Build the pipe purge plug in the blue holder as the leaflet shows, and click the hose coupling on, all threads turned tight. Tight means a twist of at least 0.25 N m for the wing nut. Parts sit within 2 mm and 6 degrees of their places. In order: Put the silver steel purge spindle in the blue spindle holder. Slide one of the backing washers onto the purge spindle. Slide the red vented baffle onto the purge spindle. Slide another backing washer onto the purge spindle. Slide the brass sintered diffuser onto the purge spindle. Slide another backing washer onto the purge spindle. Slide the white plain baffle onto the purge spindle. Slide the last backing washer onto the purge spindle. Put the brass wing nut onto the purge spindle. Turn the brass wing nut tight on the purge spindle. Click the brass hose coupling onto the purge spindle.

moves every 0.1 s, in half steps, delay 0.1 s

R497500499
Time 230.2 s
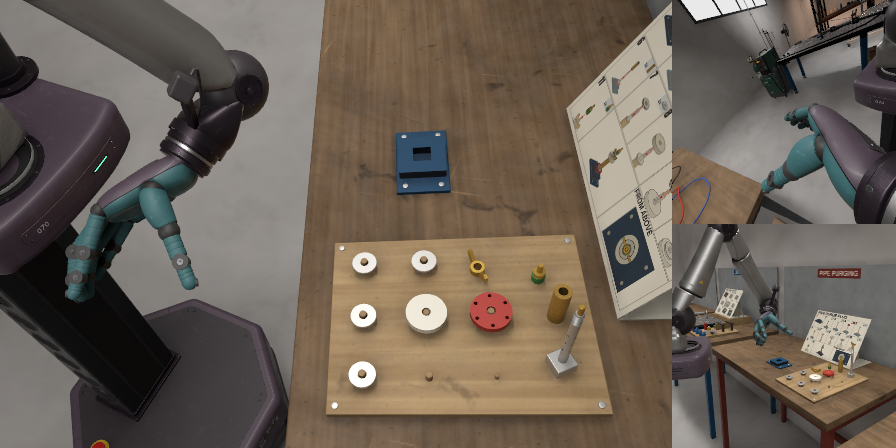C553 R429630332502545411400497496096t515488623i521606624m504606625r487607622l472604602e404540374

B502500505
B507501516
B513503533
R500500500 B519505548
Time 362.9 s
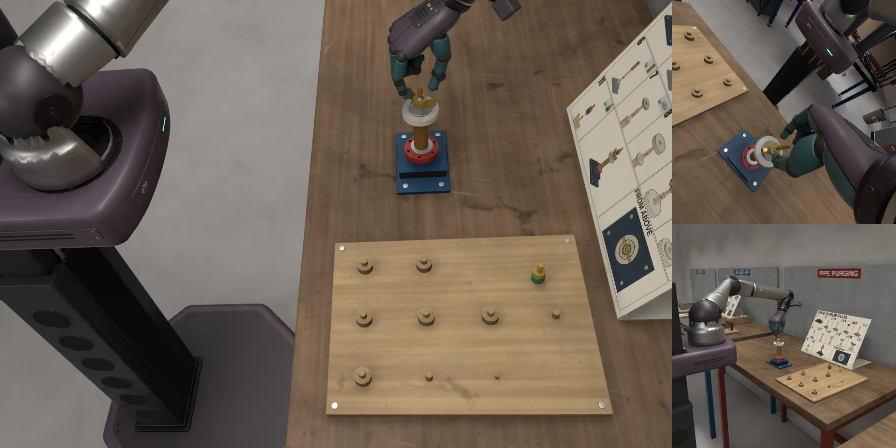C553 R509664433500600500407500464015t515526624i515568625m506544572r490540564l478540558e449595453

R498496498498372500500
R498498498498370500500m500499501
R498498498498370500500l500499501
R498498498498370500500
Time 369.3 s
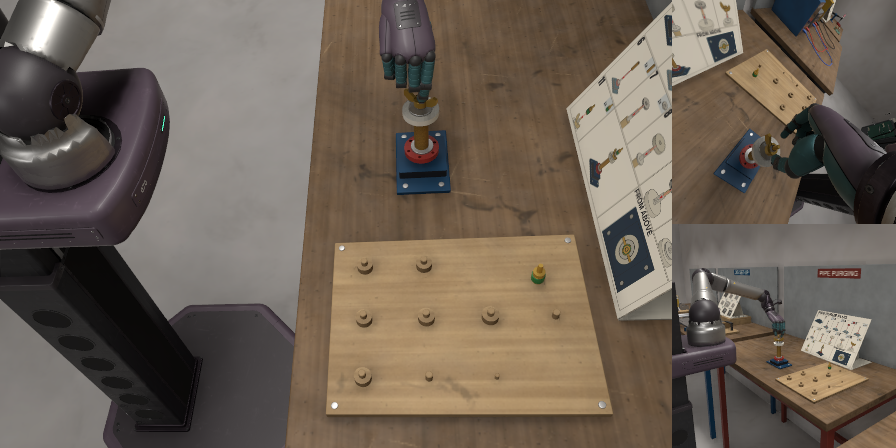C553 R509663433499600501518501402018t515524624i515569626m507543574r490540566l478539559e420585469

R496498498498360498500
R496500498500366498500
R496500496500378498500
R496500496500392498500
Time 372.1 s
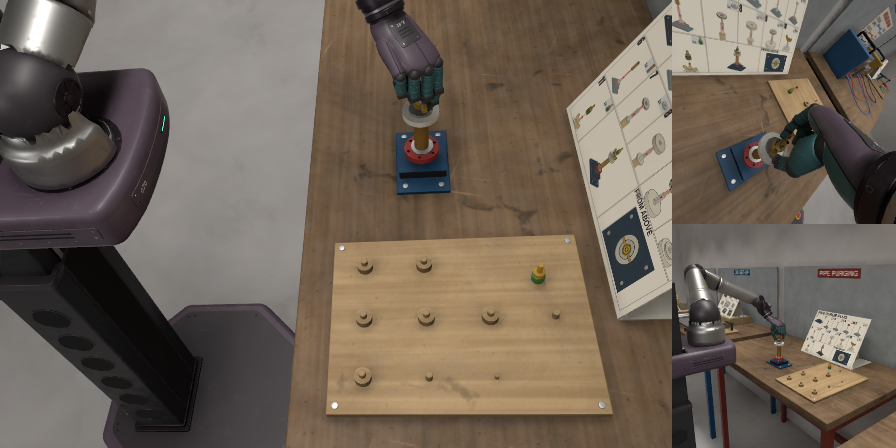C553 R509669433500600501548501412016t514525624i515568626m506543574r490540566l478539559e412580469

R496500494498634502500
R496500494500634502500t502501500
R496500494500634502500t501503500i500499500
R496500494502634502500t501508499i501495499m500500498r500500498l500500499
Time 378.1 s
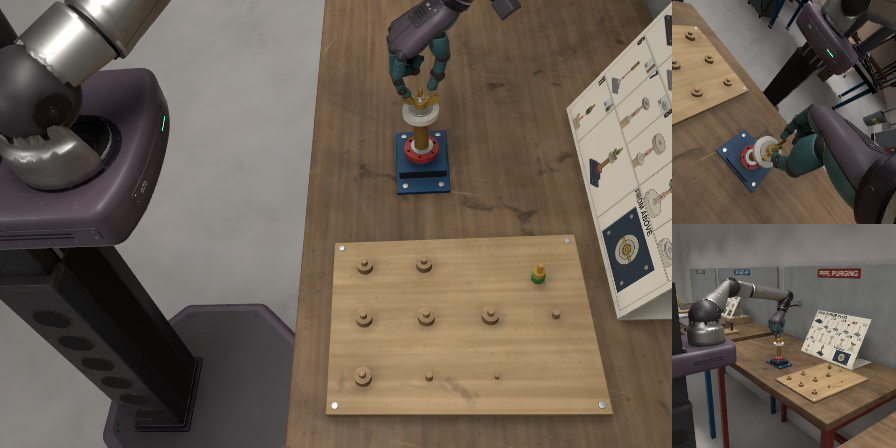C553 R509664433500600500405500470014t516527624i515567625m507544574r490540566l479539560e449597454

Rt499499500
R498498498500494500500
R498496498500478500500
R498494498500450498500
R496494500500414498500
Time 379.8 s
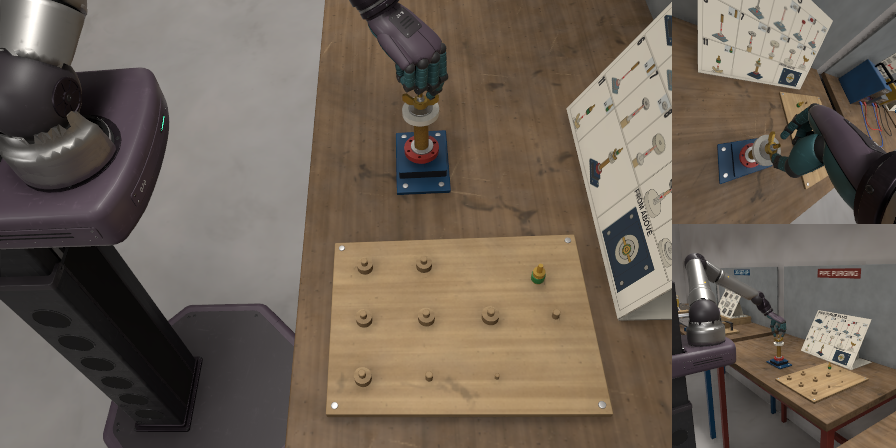C553 R509664433498600500581502442015t515525624i515568625m507544574r490540566l479539560e412565460

R498494502502418496500
R498494502502432496500
R498494500502438498500
R498494498502440498500
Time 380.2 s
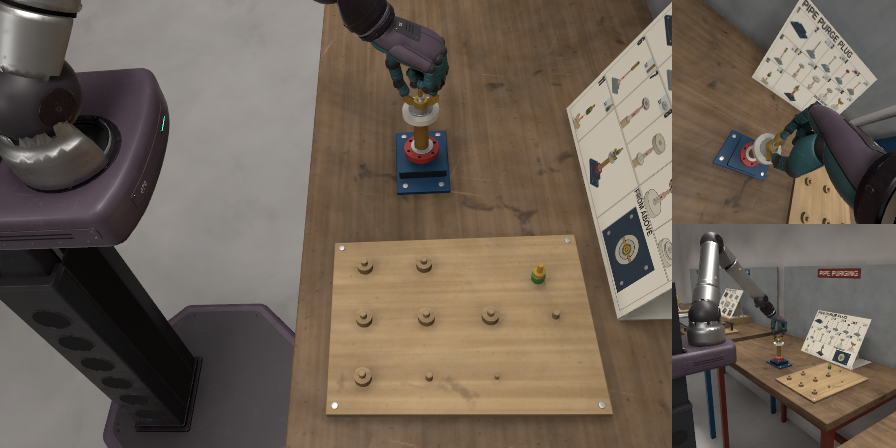C553 R509665433499600499600501492015t515525624i515568625m507544574r490540566l479539560e423547434

R498494498502442498500
R500494500502442498500
R500494500502444500500
R500496500502446500500
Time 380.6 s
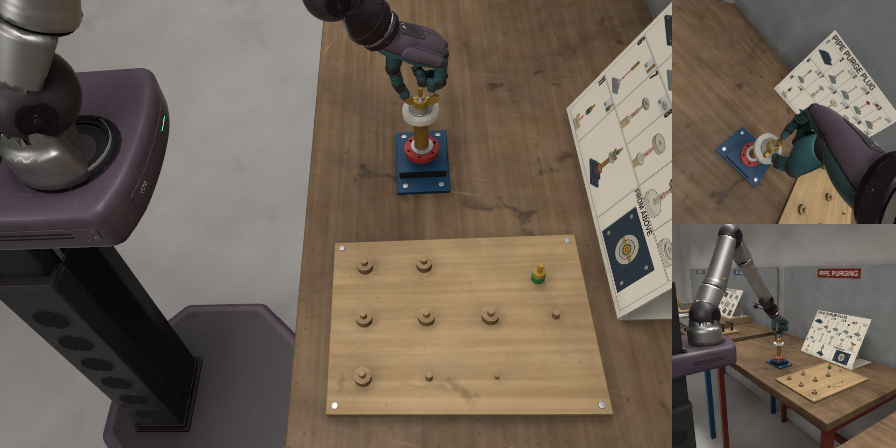C553 R509665433500600499597501526015t515525624i515568625m507544574r490540566l479539560e432542409

R500512498502472500500
R498532498504506500500
R496536500502536500500
R496526500502554500500
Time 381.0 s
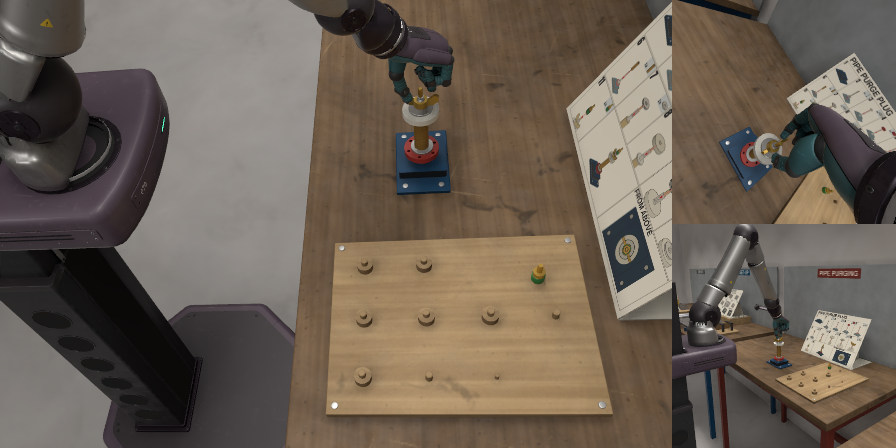C553 R509666433500600499590501544015t515525624i515568625m507544574r490540566l479539560e438544395

R498506498500560498500
R500498496500562498500
R500496496498564498500
R500496496498568500500
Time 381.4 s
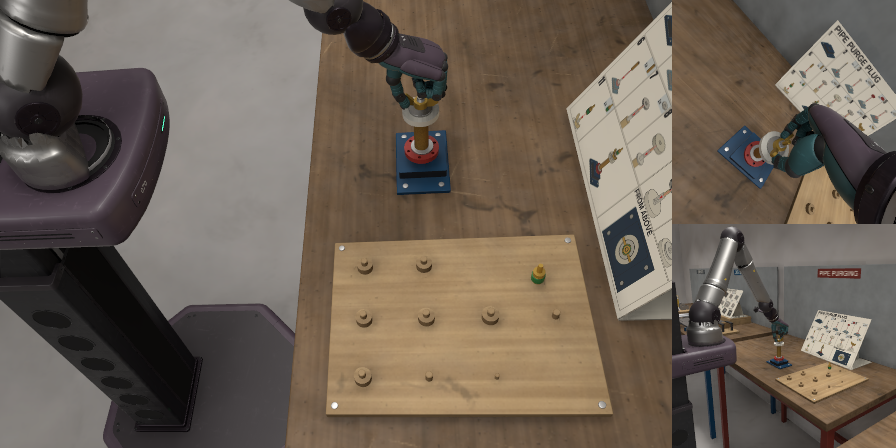C553 R509670433499600500599501514016t514525624i515568625m507544574r490540566l479539560e433545418

R500496498498570500500
R500494500498572498500t501501500i500500501
R500496498498578498500e420616660
R500494498498596498500
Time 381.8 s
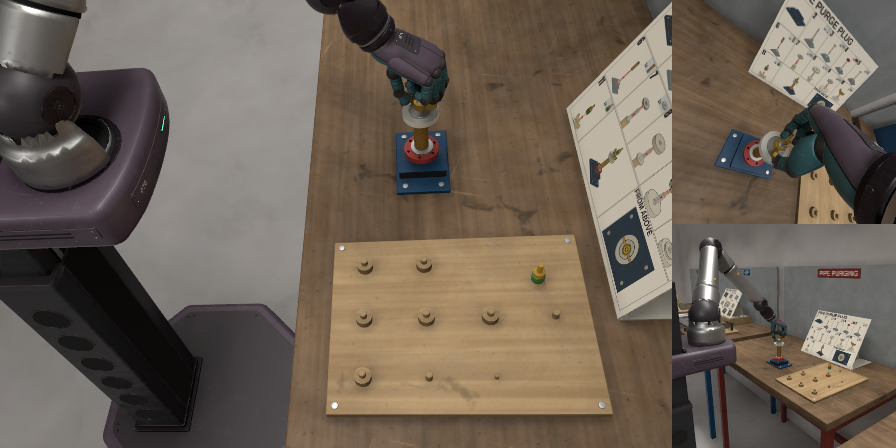C553 R509670433498600500597502474016t514525624i515568625m507544574r490540566l479539560e421555447

R500496498498616498500
R500496500498632498500
R498496500498640498500t502502500
R498496498498644500500i499499499
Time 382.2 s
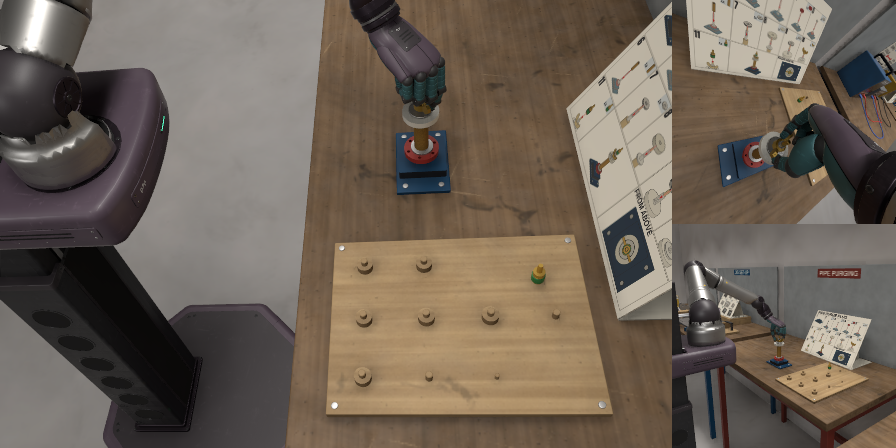C553 R509670433500600501564501423016t514525624i515568626m507544574r490540566l479539560e411580470

R498498494498646502500
R498500494500646502500
R496500492500646502500e633544447
R496498492502646502500e632532433
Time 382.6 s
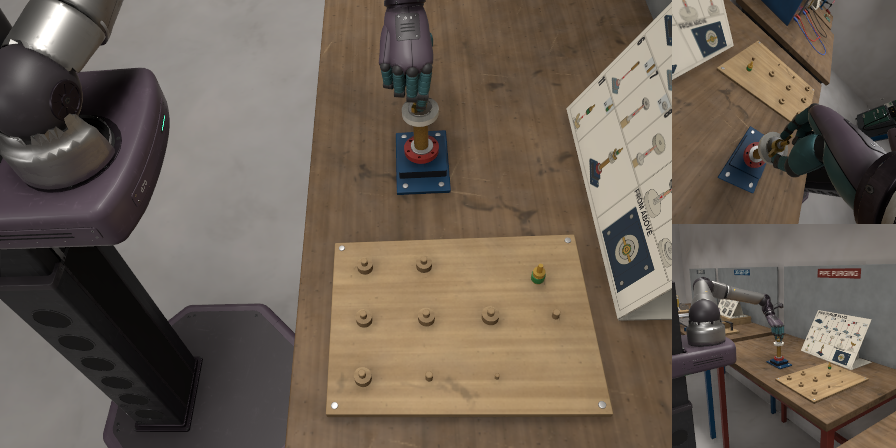C553 R509669434501600500486500401015t515526624i515568625m507544574r490540566l479539560e424597471

R496498492502646502500e622522424
R498498492504646502500e615496412
R498492494504630502500e592476417
R498474494504576502500
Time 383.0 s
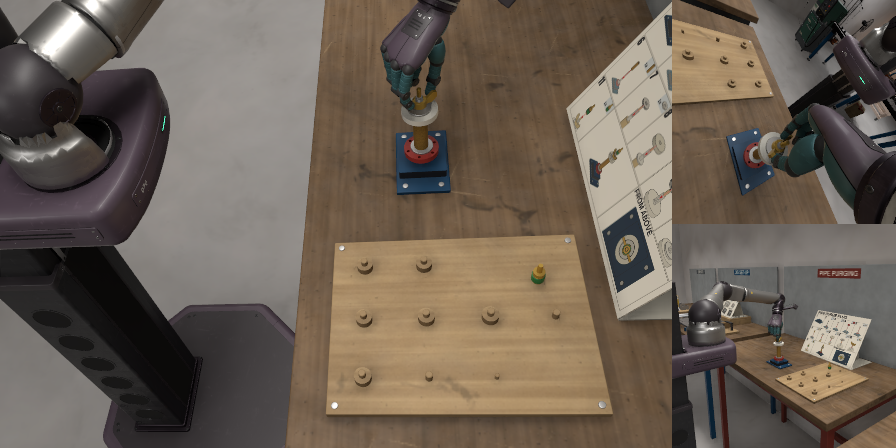C553 R509670434502600499417501444015t515525624i515567625m507544574r490540566l479539560e443601460

R498458494502510502500
R498462496502440502500i500501500
R498478496502394500500t500501500
R498494498502366500500t499500500e411484566
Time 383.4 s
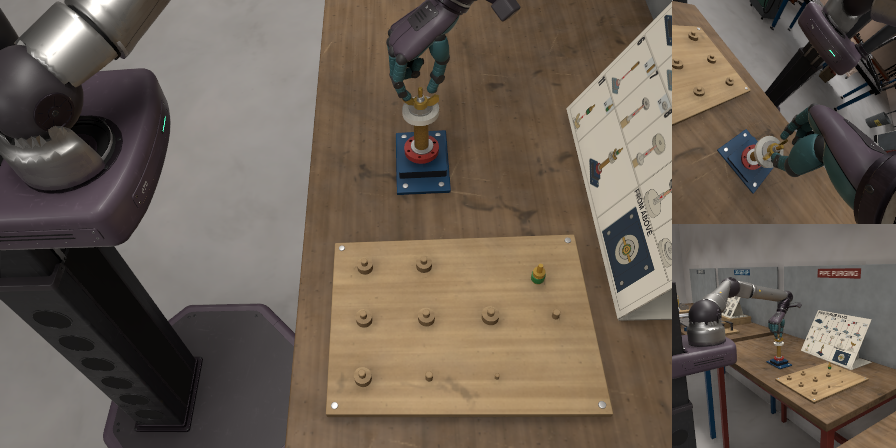C553 R509665433500600500407500463014t516527624i515567625m507544574r490540566l479539560e448596455

R498498498500356500500t499499500
R498496496498354500500
R498496496498354500500e377456550
R498496496498354500500
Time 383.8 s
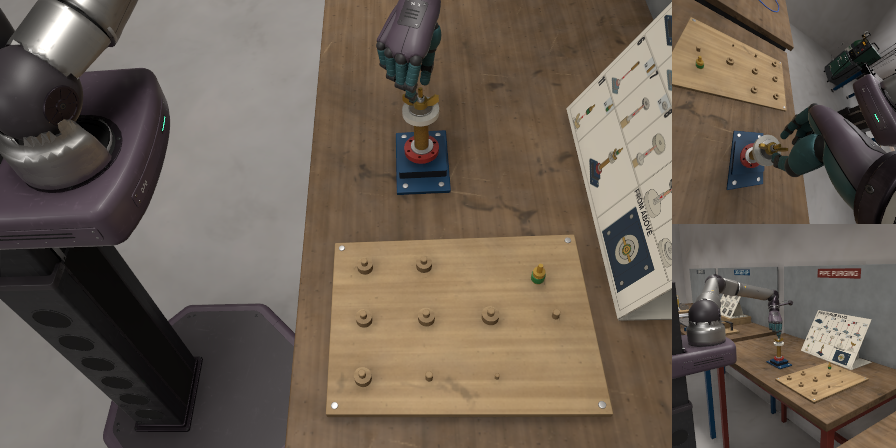C553 R509664433500600501460501408015t515526624i515568625m507544574r490540566l479539560e431592466

R498498496498354500500
R498498496498354498500
R498500496498354498500
R496500496498354498500
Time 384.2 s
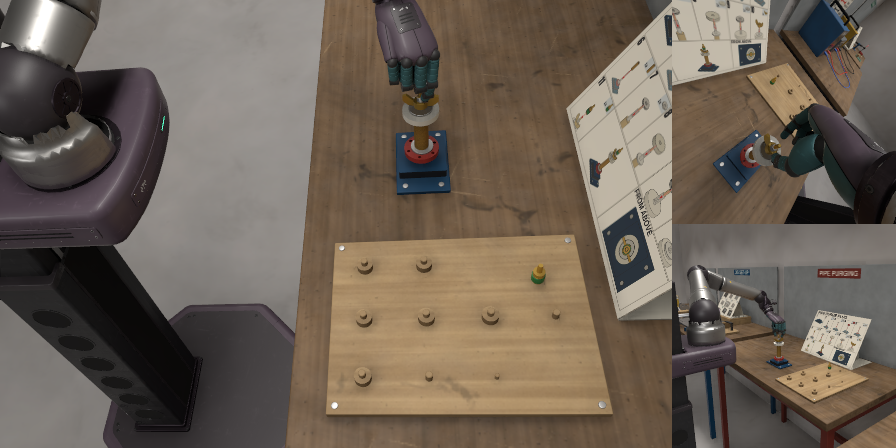C553 R509664433499600501542501409015t515526624i515568625m507544574r490540566l479539560e414580469

R496502496500362498500
R496498498500384498500
R498496498500408496500
R498494502500426496500
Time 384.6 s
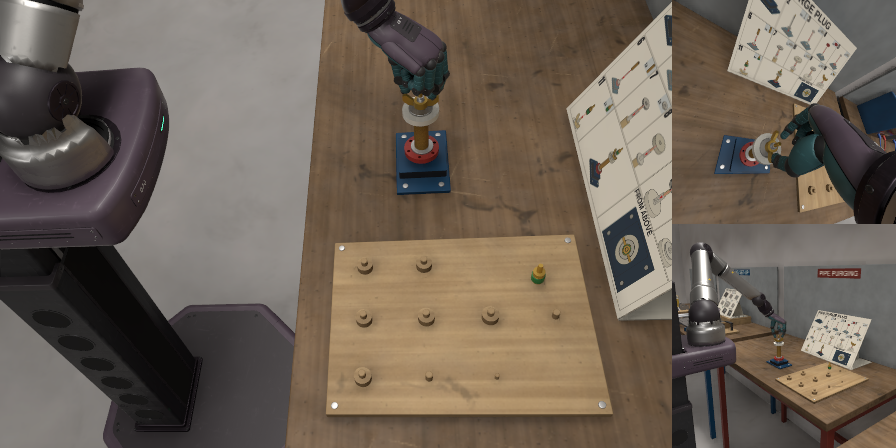C553 R509665432498600500594502465015t515526624i515568625m507544574r490540566l479539560e417555449

R498494502502434496500
R498494500502438498500
R500494498502440498500
R500494498502442498500
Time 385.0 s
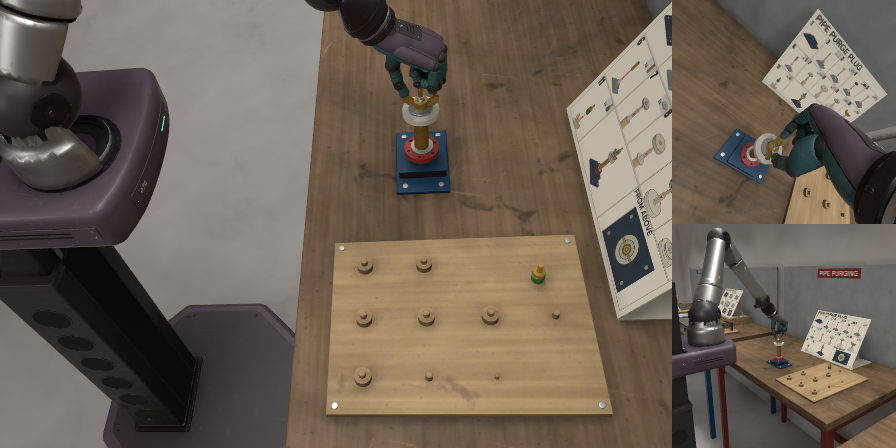C553 R509665433499600499600501506015t515526624i515568625m507544574r490540566l479539560e427544425

R500494500502442498500
R500494500502442500500
R500492498502450500500
hold
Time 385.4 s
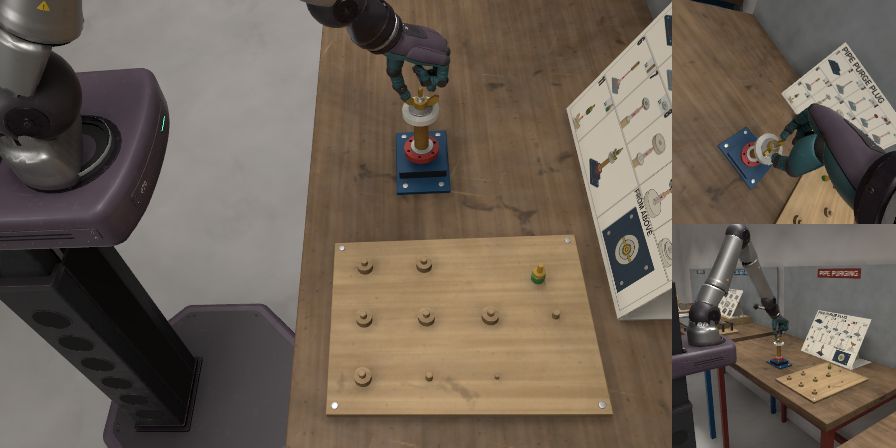C553 R509665433499600498592501538015t515526624i515568625m507544574r490540566l479539560e436542400

R500492498504486498500
hold
hold
hold
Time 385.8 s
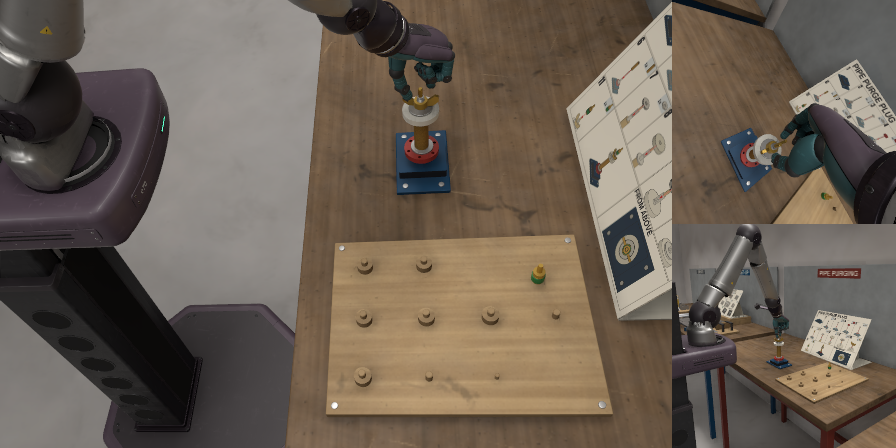C553 R509664433500600500586500551015t515526624i515568625m507544574r490540566l479539560e438544388

R498522498500516500500
R498540498500534500500
R496540500500550500500
R498520500500558500500
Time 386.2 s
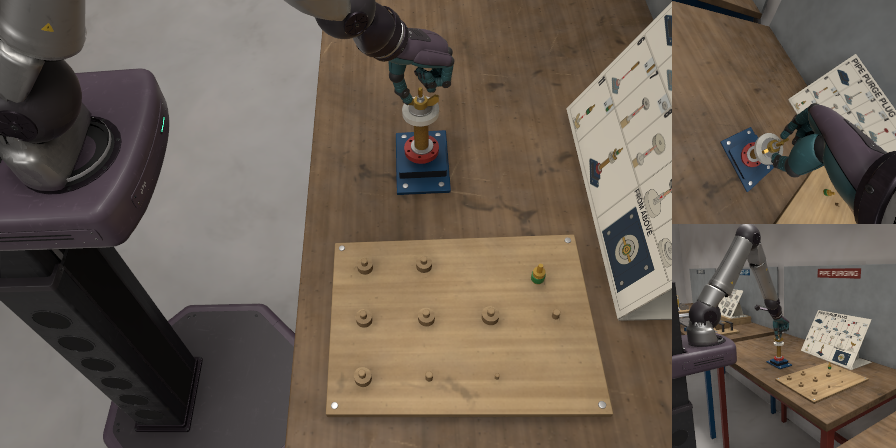C553 R509667433499600500590501544015t515526624i515568625m507544574r490540566l479539560e439544394

R498504498498562500500
R498496496498564498500
R498496496498566498500i500499500
R498496498498570498500
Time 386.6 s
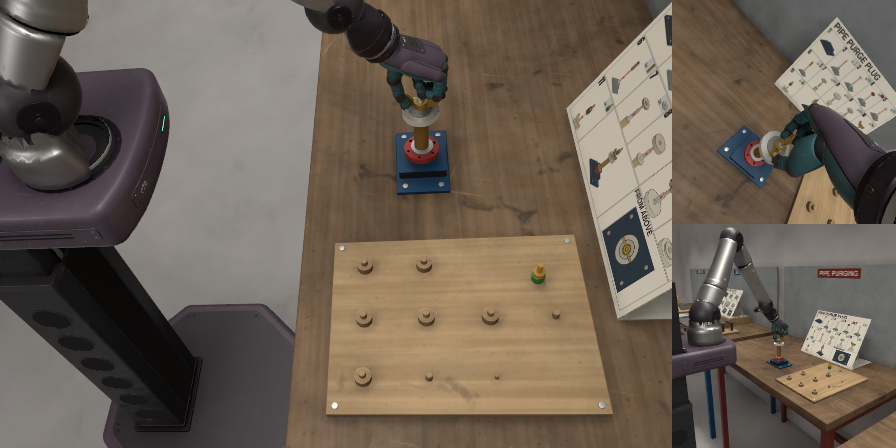C553 R509670433499600500599501512016t515526624i515568625m507544574r490540566l479539560e433545420

R500496498498572498500
R500494500498574498500e418594664
R500494500498590498500
R500494498500612498500
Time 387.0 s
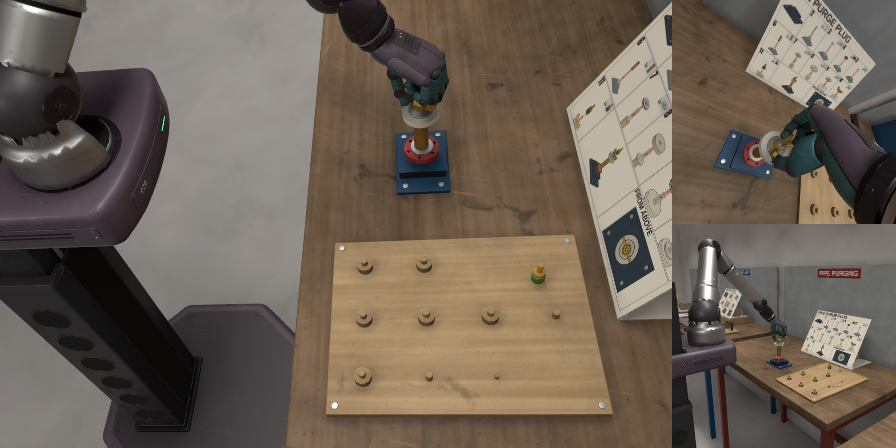C553 R509670433499600500596501471016t514525624i515568625m507544574r490540566l479539560e420556448

R500494500498630498500t501501500
R498494502498640498500
R498498500498644500500
R496500496498646500500i499499500
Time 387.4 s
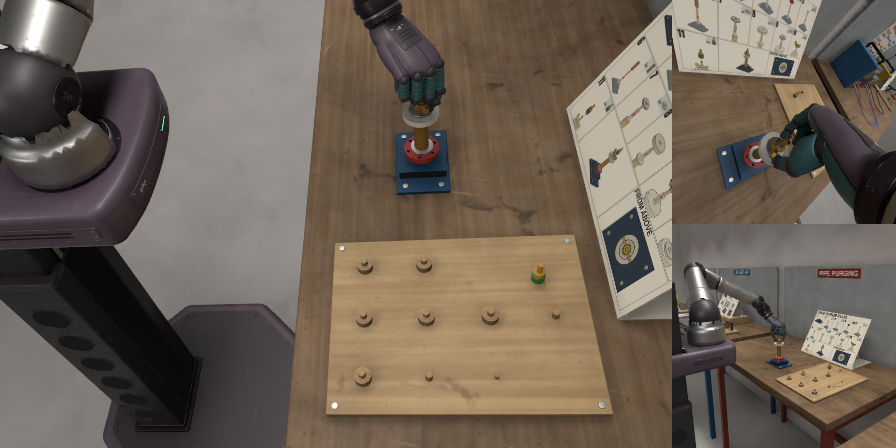C553 R509670433500600501556501417016t514525624i515568625m507544574r490540566l479539560e412582470

R498500494500646502500t502501500
R496500494500644502500
R496500494502644502500e631540441
R496500494502644502500
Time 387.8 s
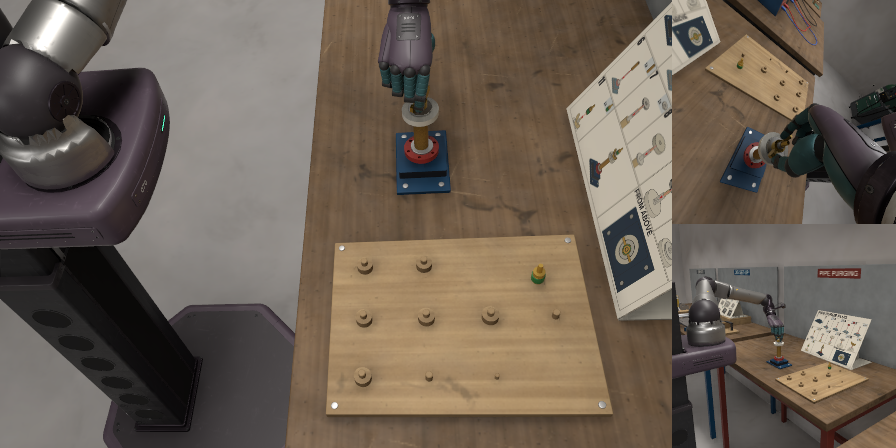C553 R509670433501600500476500403016t515525625i515568625m507543574r490540566l479539560e427596470

R496498494502646502500t501502499
R498498494504646502500e604508419
R498484494504606504500e571488434
R498464494504544504500t501503500e532466460
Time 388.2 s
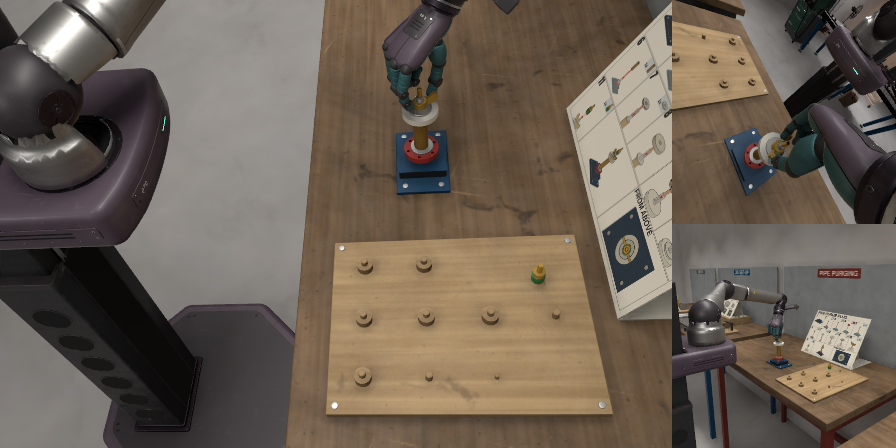C553 R509670433502600499412501453016t515525624i515567625m507543574r490540566l479539560e446600458

R498458496504470502500
R498470498502414500500
R498488500502378500500t500499500
R498496498500362500500
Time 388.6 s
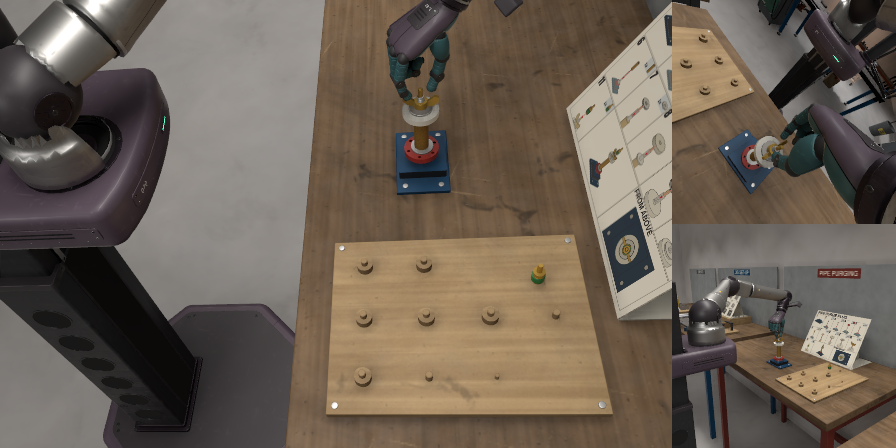C553 R509665433500600500410500456013t516528624i515567625m507543574r490540566l479539560e447595456

R498496496500356500500t499498500e387470566
R498498496498354500500
R498498496498354500500
R498498498498352500500
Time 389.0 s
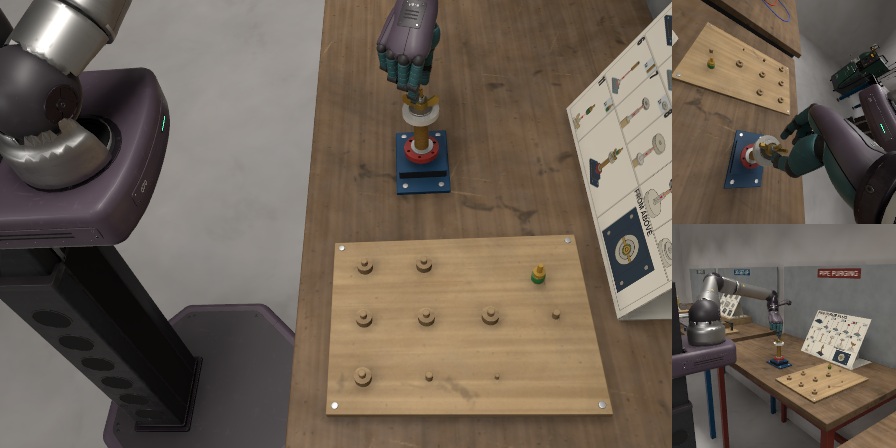C553 R509664433500600501469501405015t515526624i515567625m507543574r490540566l479539560e429590466

R498498496498354500500
R496498496498354498500
R496500496500354498500
R496502496500354498500
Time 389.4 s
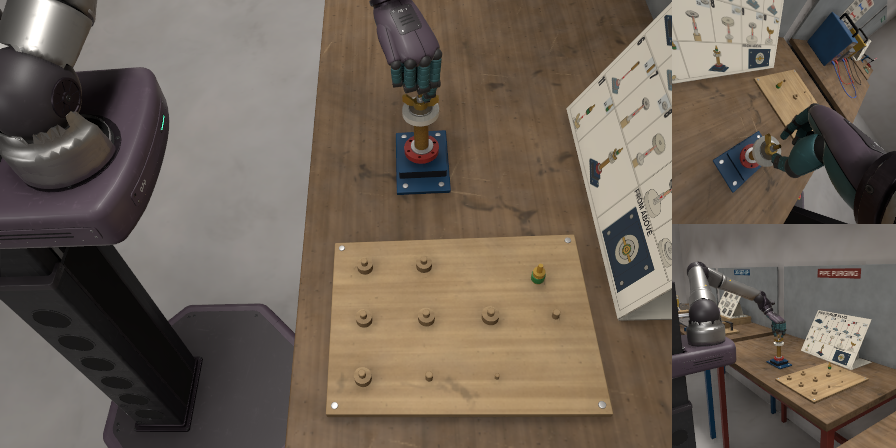C553 R509664433499600501551501414015t515526624i515567625m507543574r490540566l479539560e414576467

R496500498500370498500
R496496500500396496500
R498494502500418496500
R498496502500430496500
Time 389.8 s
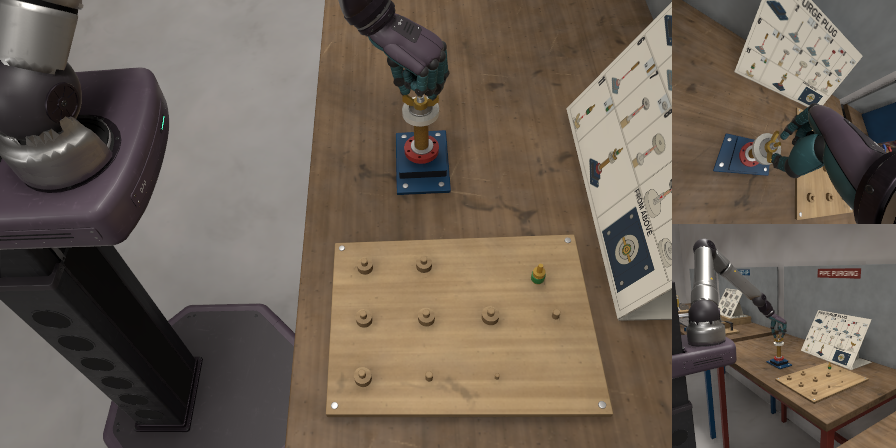C553 R509665432498600500596502472015t515526624i515567625m507543574r490540566l479539560e419552445

R498496500502434498500
R498494498502438498500
R500494496502440498500
R500494498502442498500
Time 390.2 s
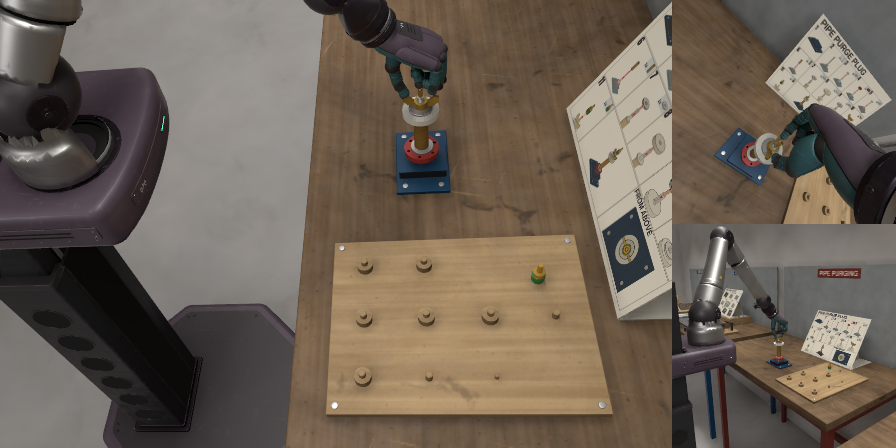C553 R509665433499600499599501511015t515526624i515567625m507543574r490540566l479539560e429543421

R500494500502442500500
R500496500502448500500
R500514498504478498500
R498534498504512498500
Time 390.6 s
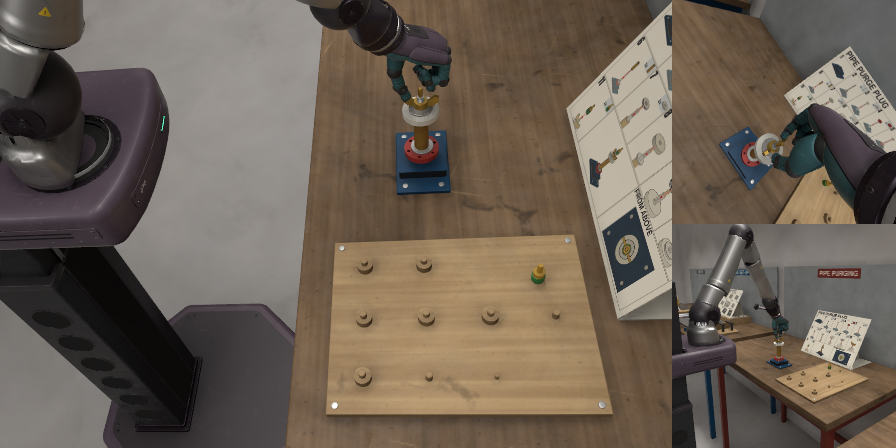C553 R509665433499600498591501542015t515526624i515567625m507543574r490540566l479539560e437543396

R496536500502542500500
R498520500500556500500
R500504498498562498500i501500500
R500496496498562498500
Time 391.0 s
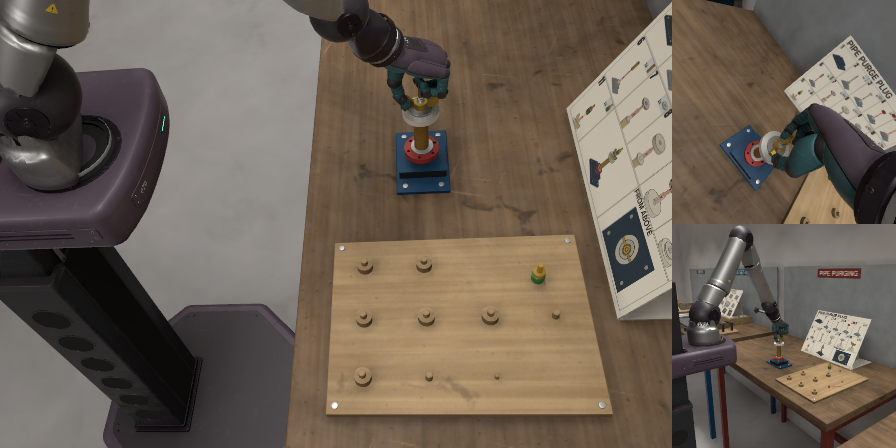C553 R509670433499600500596501529015t515526624i515567625m507543574r490540566l479539560e438544407

R498496496498566498500
R500496496500570498500
R500496498500576498500t501501500i499500500e417576672
R500496498500580498500
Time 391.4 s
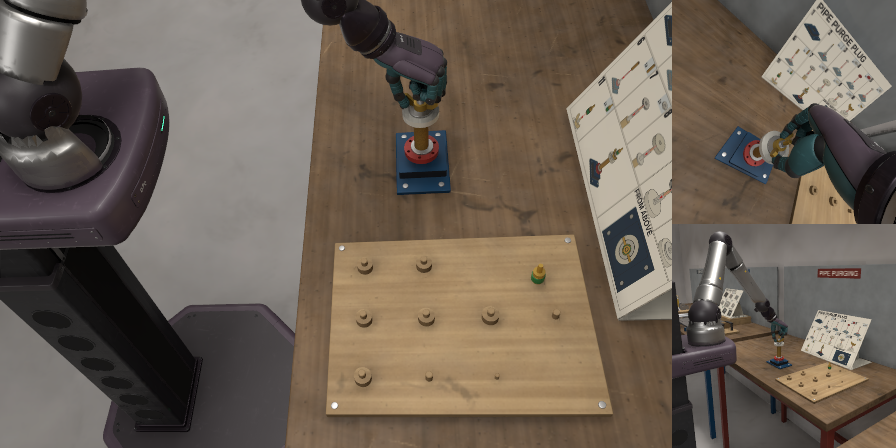C553 R509671433499600500600501492015t514525624i516568625m507543574r490540566l479539560e427549434

R500496498498596500500e420626660
R500494500498618500500e437648647
R500494500498634500500i499501500
R500494500496642498500
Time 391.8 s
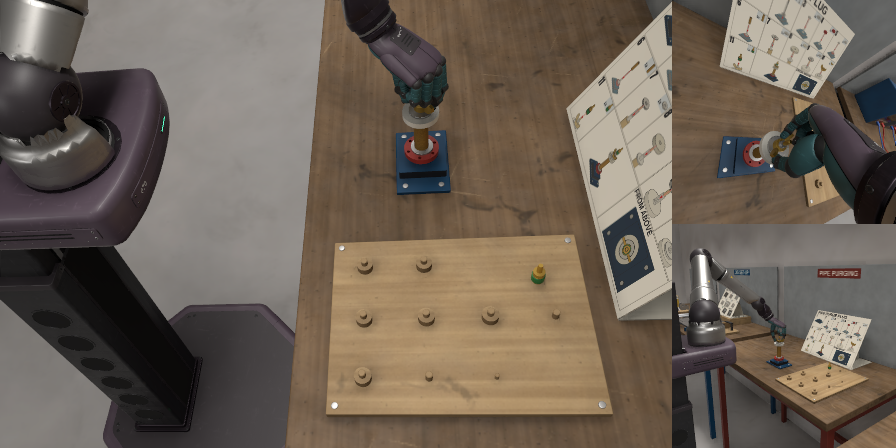C553 R509670433499600501582502442015t514525624i515568626m507543574r490540566l479539560e415567460

R498498498498644500500
R498500496498644500500t502501501
R496500494500646502500i500499500
R496500492500646502500t502502500
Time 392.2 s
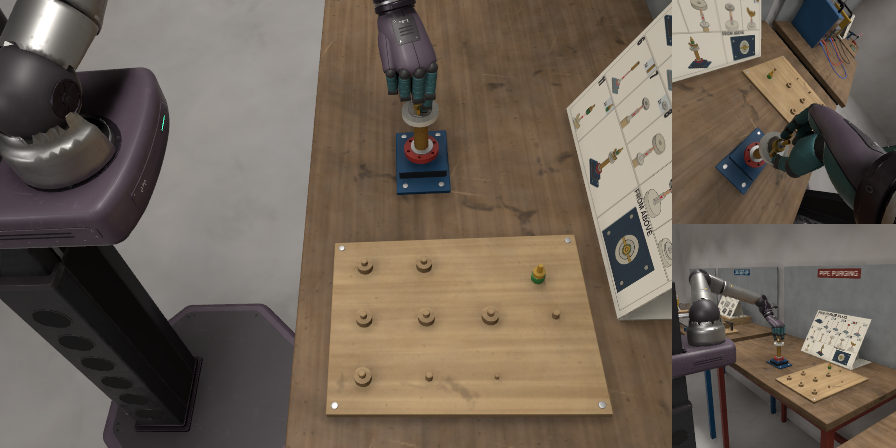C553 R509670434501600501513501401016t515525624i515569626m507544574r490540566l479539560e419589471

R496500494500646504500
R496500494502644504500
R498498494502644502500e614524422
R498496492502640502500
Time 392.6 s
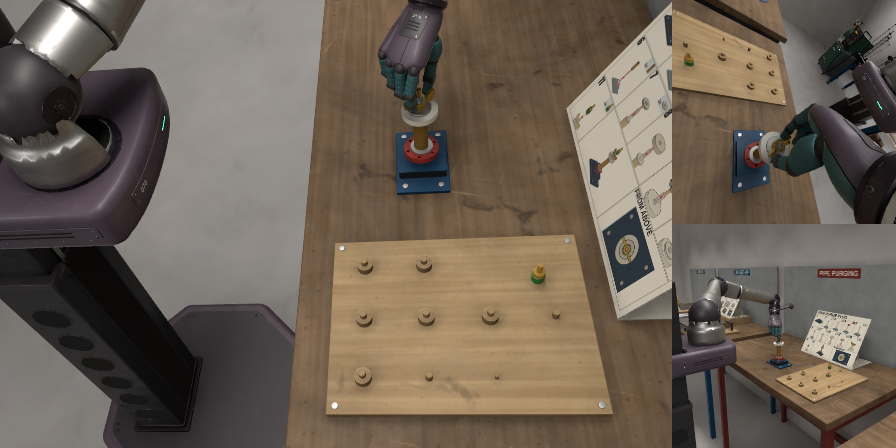C553 R509670434501600499435500424015t515526625i515568626m507543574r490540566l479539560e439596463

R498482492502594502500i499500499
R498462494504532502500
R498460494504458500500t500502499
R498472496504406500500
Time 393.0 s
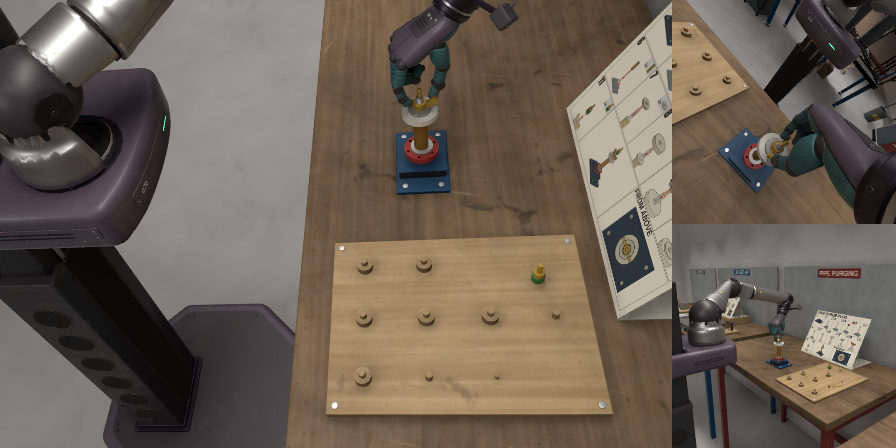C553 R509668433500600499404500473015t515526625i515568625m507544574r490540566l479539560e450597454

R498490498502372500500t499500500i500500501e417488564
R498496498500360500500t499499501
R498498496498354500500
R498496496498354500500t500499500
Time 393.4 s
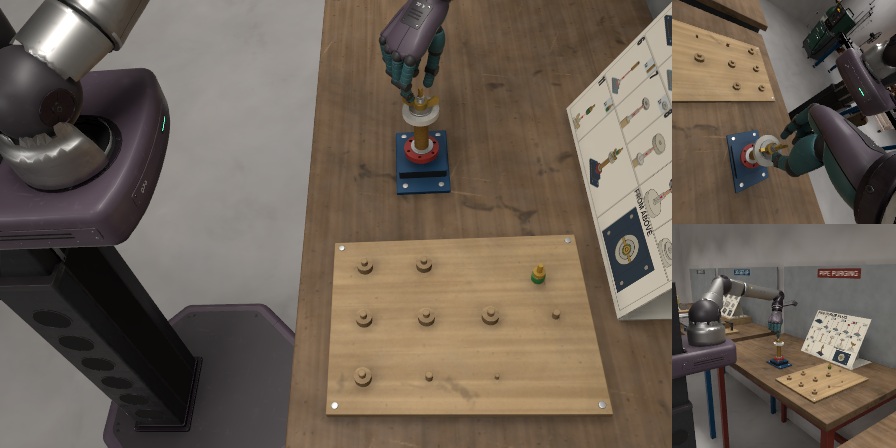C553 R509665433500600501437501422014t515527624i515568626m507543574r490540566l479539560e438593462

R498498496498354500500
R498498496498354500500e391430517
R498500496498354500500
R498498496498354498500
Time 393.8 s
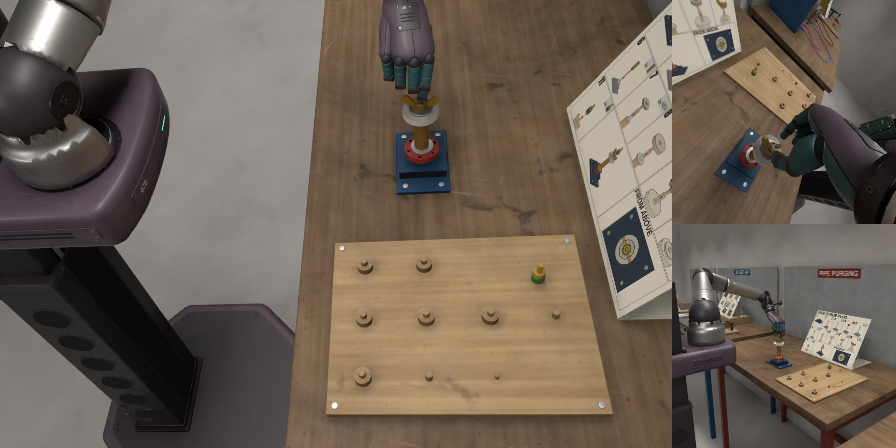C553 R509665433499600501515502401015t515526624i515568626m507543574r490540566l479539560e419584469

R496500496498354498500
R496502494500356498500
R496500496500376498500
R498496498500400496500
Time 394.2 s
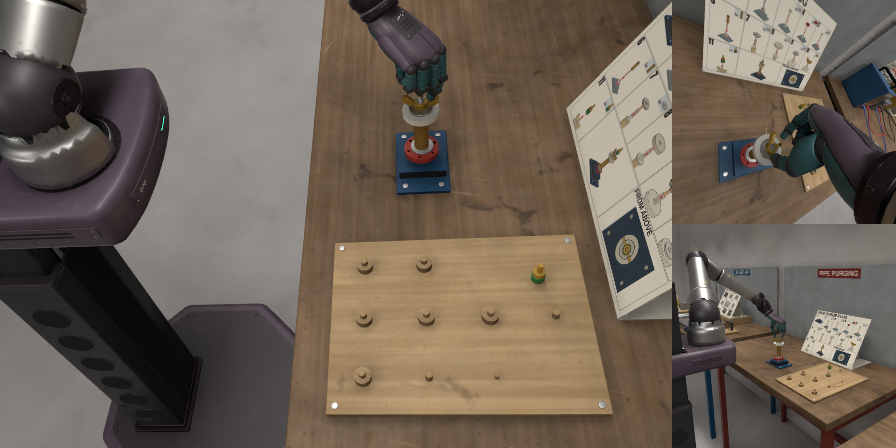C553 R509665433498600500584502445015t515526624i515568626m507543574r490540566l479539560e414563458

R498494502500422496500
R498494502502432496500
R498494500502436498500
R500494498502438498500
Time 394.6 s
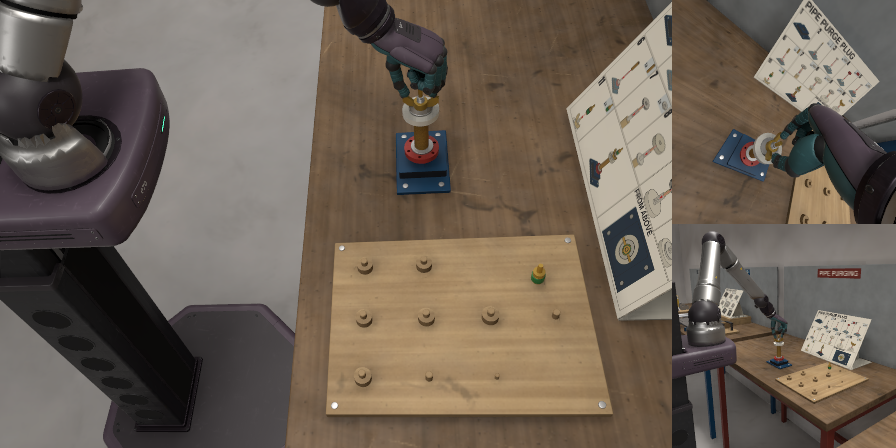C553 R509665433499600499600501494015t515526624i515568626m507543574r490540566l479539560e424546433

R500494498502440498500
R500494500502442498500
R498494500502442498500
R500492498502448498500
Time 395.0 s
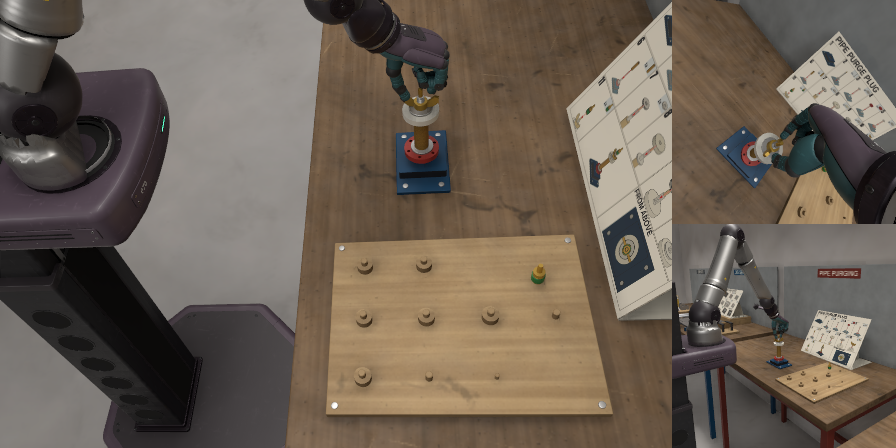C553 R509666433499600499596501529015t515526624i515568626m507543574r490540566l479539560e434542407

R500492498504464498500
hold
hold
hold
